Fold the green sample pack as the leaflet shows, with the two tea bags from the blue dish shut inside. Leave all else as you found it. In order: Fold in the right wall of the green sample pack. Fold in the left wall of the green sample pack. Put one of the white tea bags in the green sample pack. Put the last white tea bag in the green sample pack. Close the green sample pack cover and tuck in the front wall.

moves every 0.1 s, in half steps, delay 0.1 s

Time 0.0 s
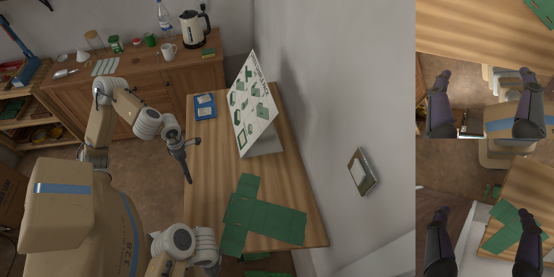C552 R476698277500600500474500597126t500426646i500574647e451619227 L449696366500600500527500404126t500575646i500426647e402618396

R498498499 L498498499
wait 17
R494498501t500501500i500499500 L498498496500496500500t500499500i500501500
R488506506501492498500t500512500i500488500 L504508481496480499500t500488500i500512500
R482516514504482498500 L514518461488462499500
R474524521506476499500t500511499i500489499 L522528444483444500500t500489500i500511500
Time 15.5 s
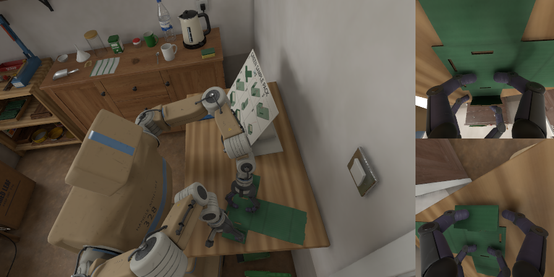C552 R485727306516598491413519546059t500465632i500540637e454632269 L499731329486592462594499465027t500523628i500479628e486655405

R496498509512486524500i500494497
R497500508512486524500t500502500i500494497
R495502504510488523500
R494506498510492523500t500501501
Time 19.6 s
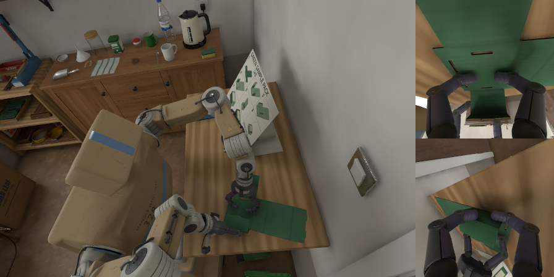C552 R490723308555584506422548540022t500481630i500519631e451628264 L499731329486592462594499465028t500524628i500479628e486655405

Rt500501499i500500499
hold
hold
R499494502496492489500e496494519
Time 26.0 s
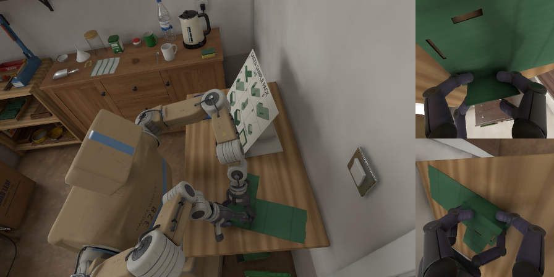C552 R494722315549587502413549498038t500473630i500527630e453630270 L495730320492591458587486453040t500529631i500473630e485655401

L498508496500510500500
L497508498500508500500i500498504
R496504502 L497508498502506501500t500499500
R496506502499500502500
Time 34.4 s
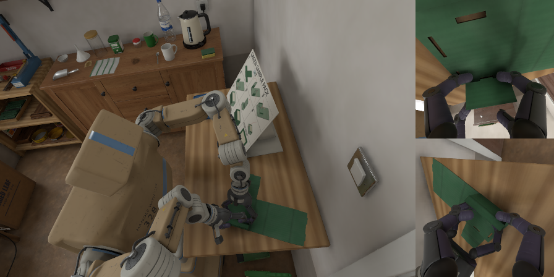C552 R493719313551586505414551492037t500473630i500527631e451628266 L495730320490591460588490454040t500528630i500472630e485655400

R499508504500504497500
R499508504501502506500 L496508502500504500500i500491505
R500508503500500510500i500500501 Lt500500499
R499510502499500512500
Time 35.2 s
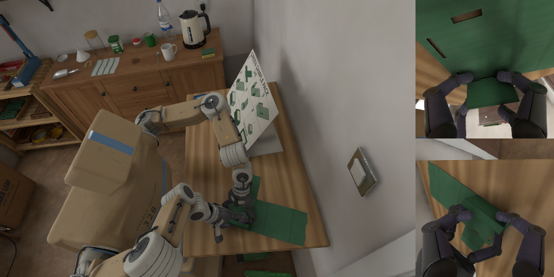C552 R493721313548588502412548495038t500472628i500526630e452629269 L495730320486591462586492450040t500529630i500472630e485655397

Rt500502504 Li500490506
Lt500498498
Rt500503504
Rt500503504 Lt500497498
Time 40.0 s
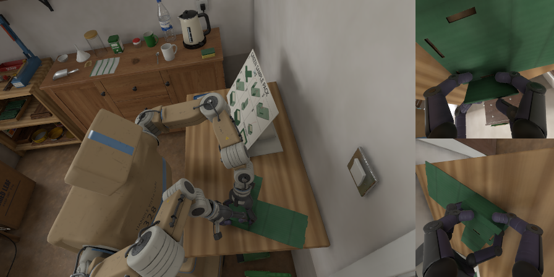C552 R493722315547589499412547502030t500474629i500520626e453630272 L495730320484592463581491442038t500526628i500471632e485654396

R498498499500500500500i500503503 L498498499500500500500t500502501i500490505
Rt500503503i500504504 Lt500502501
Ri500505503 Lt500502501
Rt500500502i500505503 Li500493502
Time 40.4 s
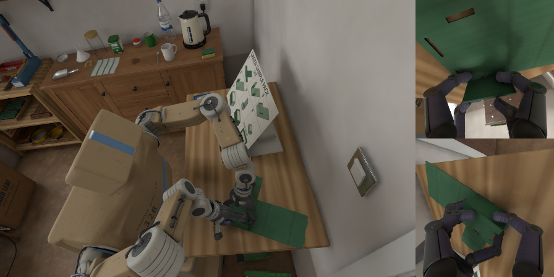C552 R493722315547589500411547502030t500476630i500522629e453630271 L496729320483592464581492443042t500528629i500469634e484653395

Lt500501501i500494502
Rt500499501 Li500489502
R497506498i500501500 L494506501t500494498i500505499
R497510498t500498501 L493510500t500488496i500517494
R497514498499500504500 L491514498500502497500t500485493i500525489
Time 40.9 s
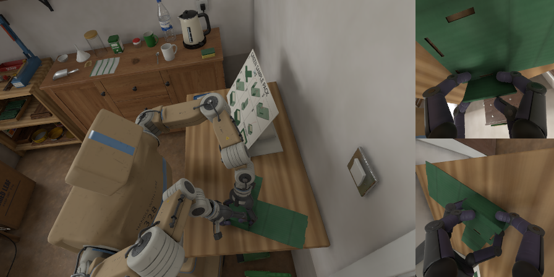C552 R493722315547588500412547502035t500475630i500526631e453630271 L495729320483592464581492442043t500528630i500468634e485653395

R495516496t500498502 L494516495t500489495i500522487
R496516495t500499503 L495510496t500499500i500508495
Lt500515506i500483506
R498514493t500500504 Lt500518507i500477510
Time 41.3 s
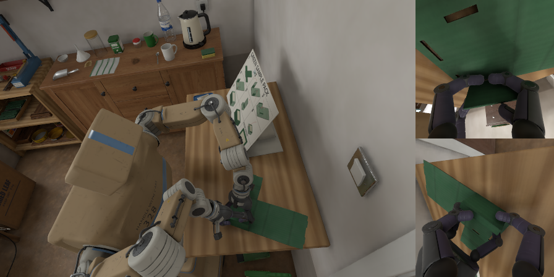C552 R493722315546589500411546502038t500472628i500526631e453631271 L494732319484592463581491442006t500514624i500492622e485655395

Lt500518506i500475509
Rt500501505 Lt500514504i500477507
Lt500510503i500479507
R496512492t500501505 L494504501i500481507
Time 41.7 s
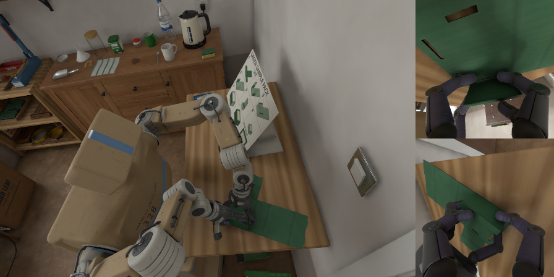C552 R493723315546589500411546502038t500472629i500526631e453631271 L495731319484592463581491442038t500531631i500477627e485654395

L493502502500498503500t500502501i500482506
R496512489498502503500 L493500502501494506500t500499500i500483506
Rt500502504 L495502504502492507500t500497499i500485506
R496510489 L496502502504494505500t500495499i500488506
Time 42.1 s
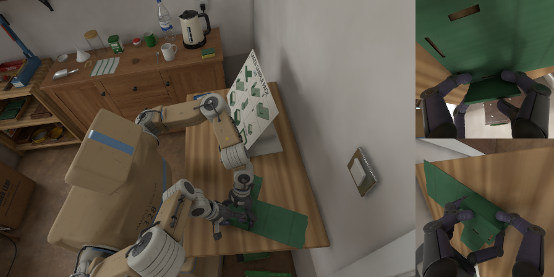C552 R492722315547588500412547502038t500472630i500527631e453631271 L494730320483591463582493444052t500536632i500468630e485654395

R496508489499500502500 Lt500494498i500491505
R497508490t500502503 Lt500495499i500493505
R499506492499500502500 Li500494504
R499506492499500502500t500502502 Lt500498500i500496504
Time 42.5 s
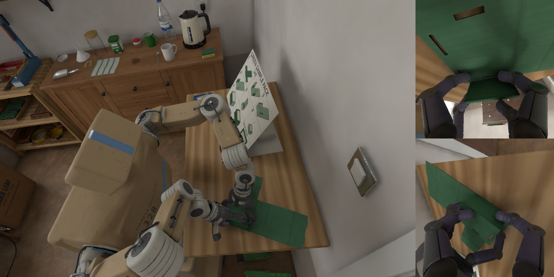C552 R492722315548588500412548502038t500473631i500527631e453630271 L494730320481591464584496446048t500530630i500466632e485654395

R498504493 L496506499i500496504
R498504493499500502500 Li500497503
R498504496t500501501 Li500498503
R498502496500498500500 Li500499503
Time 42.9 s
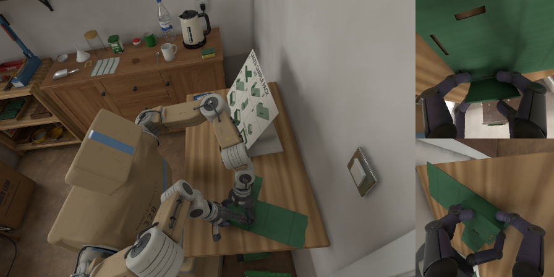C552 R492722314548588500412548501037t500474631i500527631e453630271 L494730320481592464584496446045t500528630i500467632e485654395

Li500500503
Li500501503
Li500502502
Rt500499500 Li500502502
Li500503502
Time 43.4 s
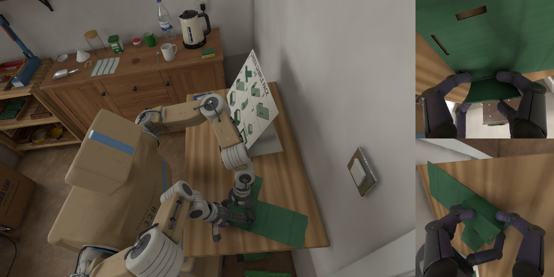C552 R492722314549587500413549500036t500474631i500527631e453630270 L494730320481592465584496446044t500528630i500468632e485654395

hold
L500506497498498499500i500504501
R498500499498500499500 Li500505501
R498498499 L500506497500498497500
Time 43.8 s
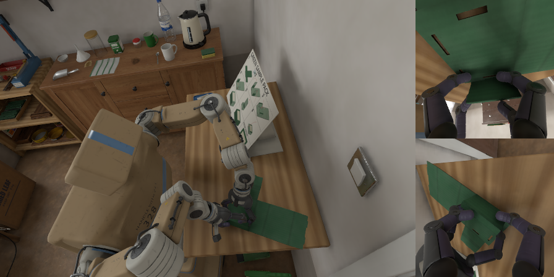C552 R492722314549587500413549500037t500473630i500527631e453630270 L494730320481591464584496446043t500528630i500469632e485654395

R498498499498502499500 L498506499500496497500i500505501
L500506500i500505501
R498498499500500497500 L500506500498498499500
L501506498i500504501
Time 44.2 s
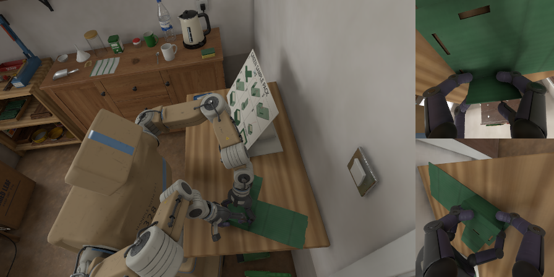C552 R492722314550587499413550501037t500473630i500527631e452630272 L494730320482591464585496447040t500528630i500471631e485654396

hold
Rt500499500 Li500504501
Li500503501
Lt500500499
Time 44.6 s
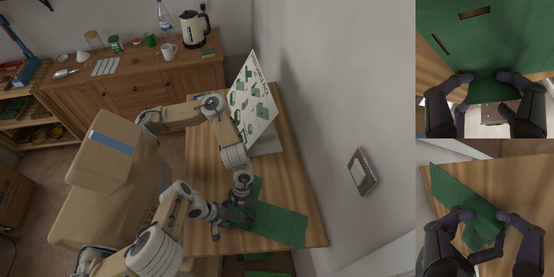C552 R492721314550586499414550500037t500473630i500527631e452630272 L494730320482591464585496448039t500528630i500473630e485655396

R498500499502500501500 L498504499500502497500
R501502498500500503500 L500504497500504497500
R501504498 L500504497500504500500i500501501
R498504499500502503500 L500504497500504500500
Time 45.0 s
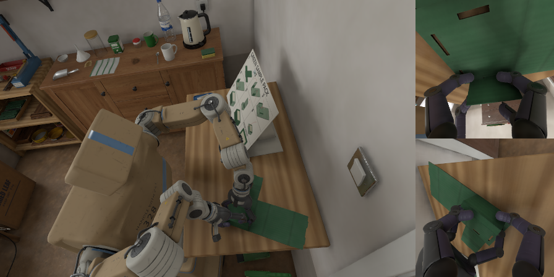C552 R493722314549587500413549501038t500473630i500527631e453630271 L494731320482592464584495446038t500528629i500474630e485655396

R498504499 Li500500502
R498504499499500502500t500500501
R498504499 L500504500i500499502
Lt500501501
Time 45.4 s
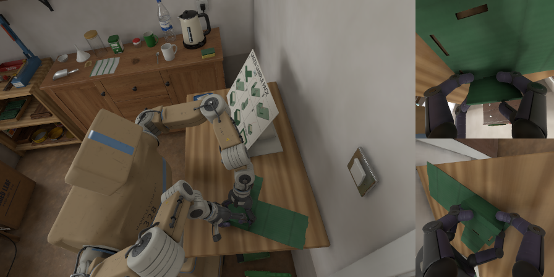C552 R493722314549587499413549501038t500472629i500527631e453630271 L494731320481592464583496445038t500528629i500474630e485655395

Rt500501501
Li500498503
hold
R498508499500502503500
R500512497499502504500t500501502 L500504500500498500500
R498512496 L500504500500494500500i500497503
R498514496499500504500t500502503 L500504500500492500500
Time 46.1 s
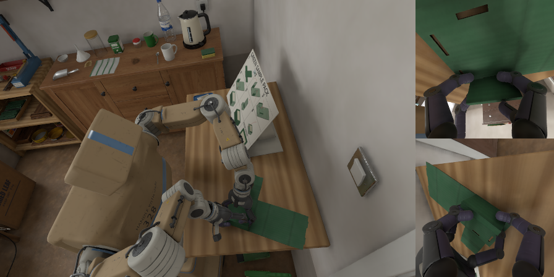C552 R493723314548588499412548502038t500472628i500527631e453631271 L494731320481591464584496446039t500529630i500474630e485655395

L500504503500492500500i500497504
Rt500502503 L500504503500490500500t500499500i500496504
hold
hold
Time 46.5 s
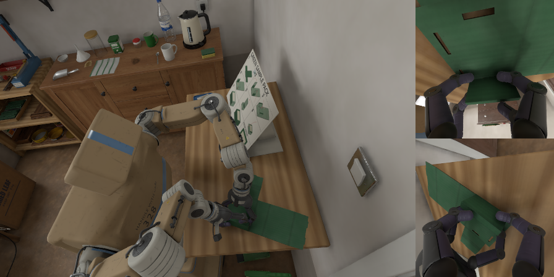C552 R493723314548588499412548502038t500472628i500527631e453631271 L494731320483591463587497452038t500529630i500474630e485655396

R495510494499496504500t500503503 Li500495504
R493506492500492503500
R494498491499492502500
R494492491499492502500
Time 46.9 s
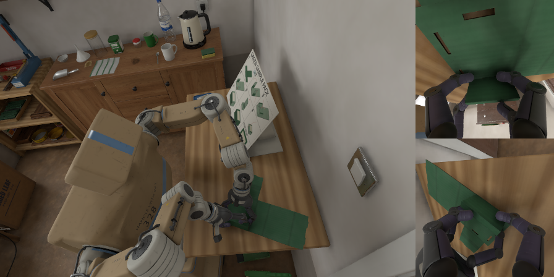C552 R493722314548588501412548499038t500472630i500527631e453631270 L494730320483591463588497452038t500528630i500473630e485655396

R496486492500490500500t500503501 Li500495504
R496482495500490500500
R497486498500494500500t500499500 Li500494504
R496492499t500498499
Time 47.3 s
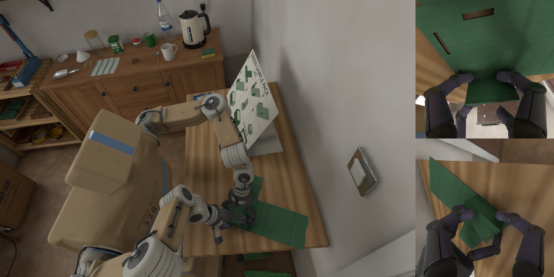C552 R492720312548588504413548493035t500475631i500527631e452629266 L494730320483591463588497452039t500528630i500473630e485655397

Li500494503
R497498500
Ri500499500 L497506500498498499500t500505500i500488504
R500494503504506508500 L499504502500494500500t500506502i500485506
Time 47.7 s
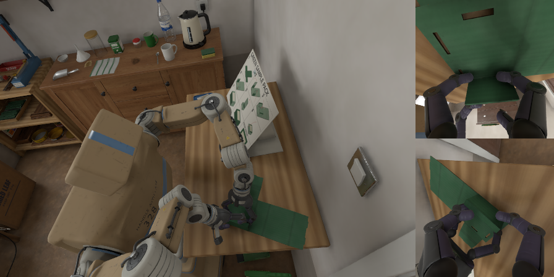C552 R492719312548588504413548492037t500473630i500527631e452629265 L494730320483591463588497452039t500528630i500472630e485655397

R504492505506512515500 L502502501500490503500i500484507
R504490505508514519500 L502500501502488504500t500503502i500483507
R504490505510514517500 L502500501502486504500i500484506
R502490507510514517500 L502498504506488502500i500485505
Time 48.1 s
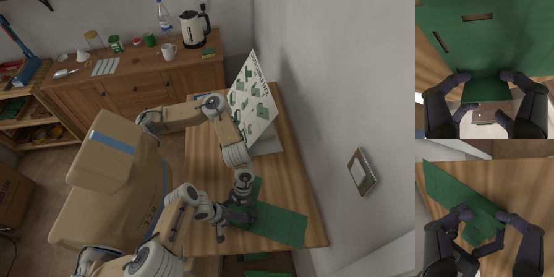C552 R493718314539592505408539502036t500473630i500526631e452629264 L496730320484591462591499458052t500534632i500466634e485655397

R504492508508514516500 L504496508507488500500
R504492508509512514500 L504494511508488499500i500492502
R504494508509512514500 L506490515508488499500i500497500
R506494509512514517500 L511484526517486498500i500503499
